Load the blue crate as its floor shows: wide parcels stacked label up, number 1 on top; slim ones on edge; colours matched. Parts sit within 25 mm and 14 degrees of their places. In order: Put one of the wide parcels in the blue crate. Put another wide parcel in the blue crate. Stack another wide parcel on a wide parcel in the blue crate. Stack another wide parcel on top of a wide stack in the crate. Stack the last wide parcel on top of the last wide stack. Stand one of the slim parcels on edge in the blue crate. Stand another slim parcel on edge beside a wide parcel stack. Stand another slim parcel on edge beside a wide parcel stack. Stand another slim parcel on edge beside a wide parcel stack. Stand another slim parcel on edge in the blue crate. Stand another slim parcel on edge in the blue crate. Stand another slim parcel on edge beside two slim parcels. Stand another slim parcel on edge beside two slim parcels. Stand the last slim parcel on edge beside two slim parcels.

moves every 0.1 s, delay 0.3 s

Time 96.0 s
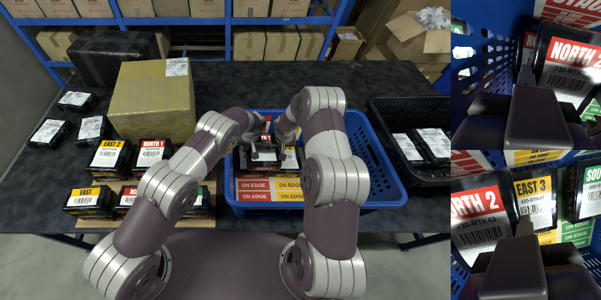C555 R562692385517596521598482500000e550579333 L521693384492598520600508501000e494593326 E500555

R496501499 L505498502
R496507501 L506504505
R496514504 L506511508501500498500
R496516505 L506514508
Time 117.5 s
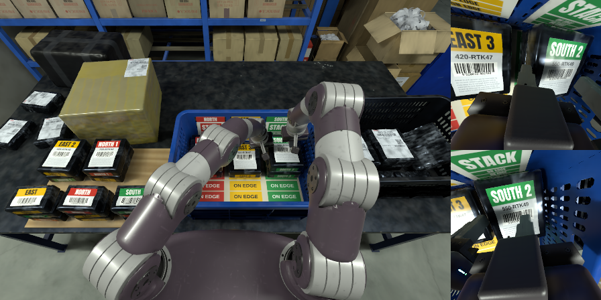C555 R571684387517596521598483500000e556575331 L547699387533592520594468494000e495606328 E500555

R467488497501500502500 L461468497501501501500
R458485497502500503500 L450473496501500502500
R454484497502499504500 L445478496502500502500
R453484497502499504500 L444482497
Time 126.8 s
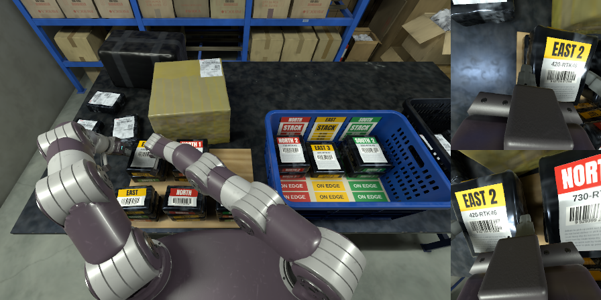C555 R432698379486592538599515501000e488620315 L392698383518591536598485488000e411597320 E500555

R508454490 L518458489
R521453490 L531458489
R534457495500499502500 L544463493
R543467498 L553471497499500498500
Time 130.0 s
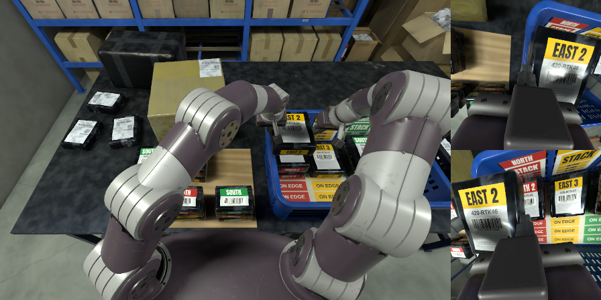C555 R586652378484591537599515505000e570556308 L546653379515593535599487494000e495569312 E500555

R510538501 L524534503
R505527500 L519522502
R499513499 L513509500
R494504497
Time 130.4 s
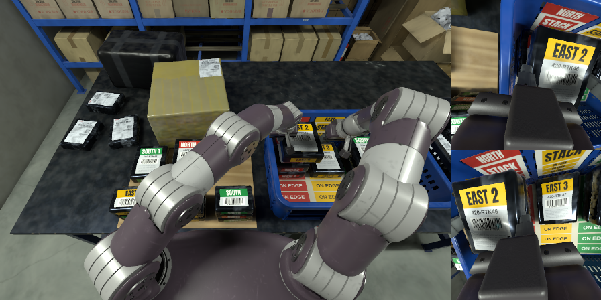C555 R597670380484591538599514506000e579570314 L557672380514592535599487494000e503587315 E500555

L506496499
R492500497
hold
hold
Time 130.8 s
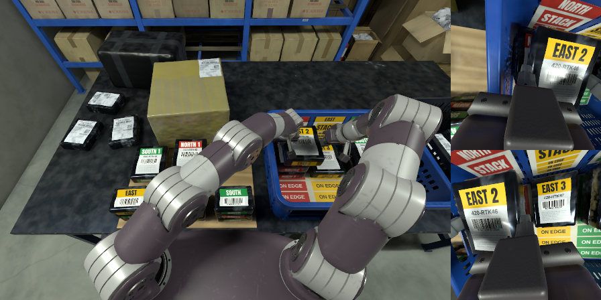C555 R599674380485591538599514506000e581573316 L559675381515592536599486494000e505591316 E500555

B500499500
B500498500
B500496500
B500495500
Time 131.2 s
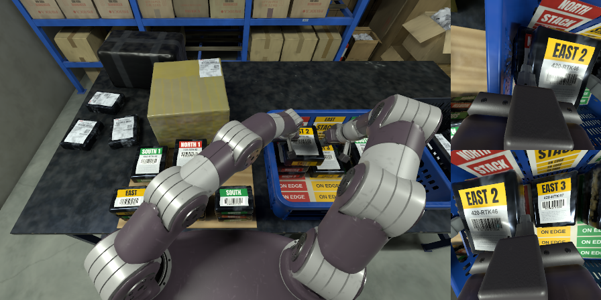C555 R599674380485591538599514506000e581573316 L559675381515592536599486494000e505591316 E500555

B500494500
B500493500
B500491500
B500490500
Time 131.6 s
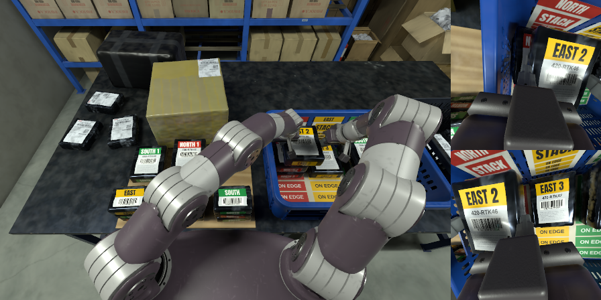C555 R599674380485591538599514505000e581573316 L559675381515592536599486494000e505591316 E500555

B499490500
B499490500
B500490500
B500490500
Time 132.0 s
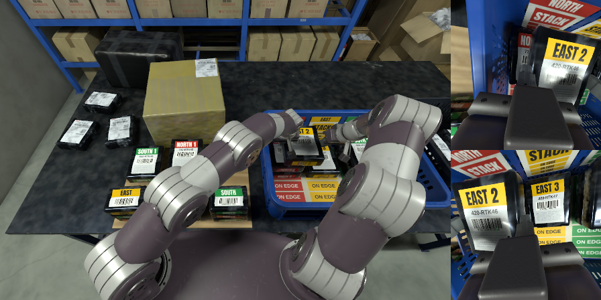C555 R599674380485591538599514505000e581573316 L559675381515592536599486494000e505591316 E500555

B500490500
B500490500
B500491500
B500492500
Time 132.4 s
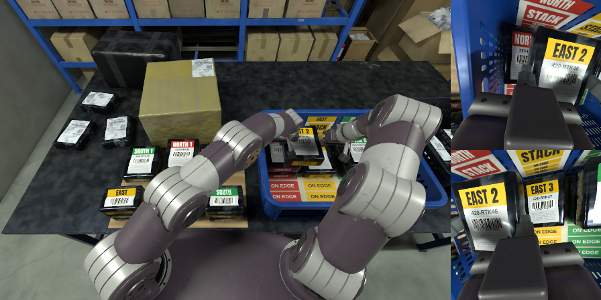C555 R599674380485591538599514505000e581573316 L559675381515592536599486494000e505591316 E500555

B500493500
B500494500
B500495500
hold
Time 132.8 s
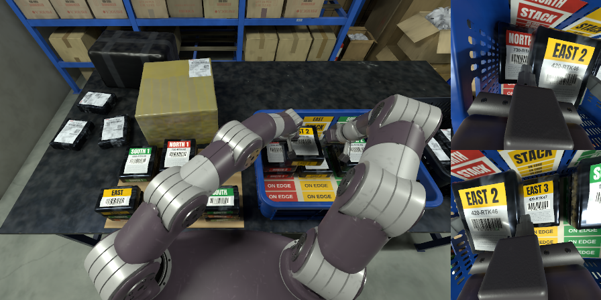C555 R599674380485591538599514505000e580573316 L559675381515592536599486494000e505591316 E500555

B500498500
hold
B500498500
B499497500
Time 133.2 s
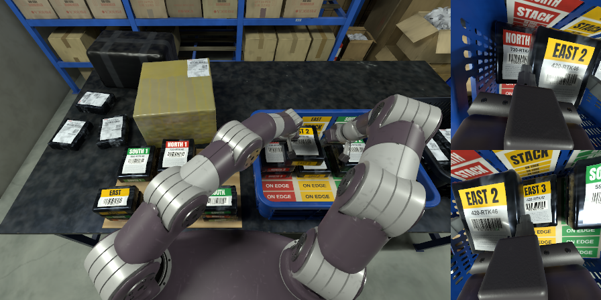C555 R599674380485591538599514505000e580573316 L559675381515592536599486494000e505591316 E500555

B499496500
B500495500
B500493500
B500492500
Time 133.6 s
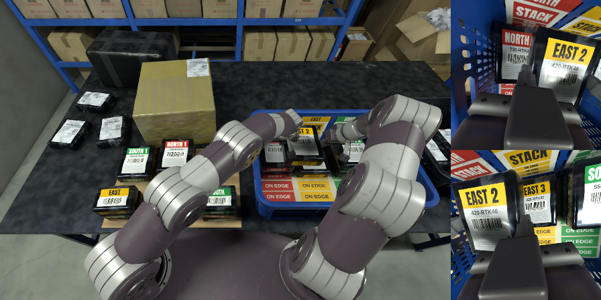C555 R599674380485591538599514505000e581573316 L559675381515592536599486494000e505591316 E500555

B500491500
B500490500
B500489500
B500489500
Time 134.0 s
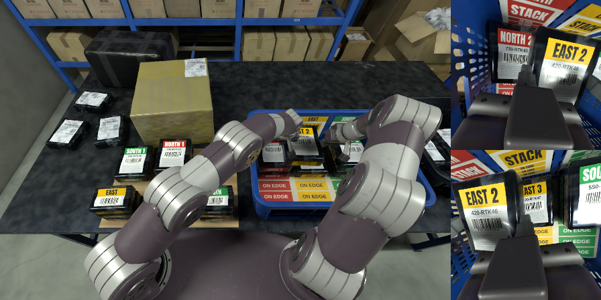C555 R599674380485591538599514505000e581573316 L559675381515592536599486494000e505591316 E500555

B500490500
B500490500
B500490500
B499490500
